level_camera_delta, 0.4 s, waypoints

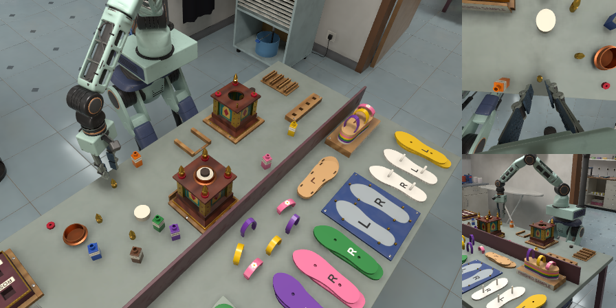R -337 874 686, 1 100 1, -39 1 -92, 32. Base. Camera 1746, 4 75 66, 100 -6 0

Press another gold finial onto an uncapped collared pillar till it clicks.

R498507496499500500500 B500500500
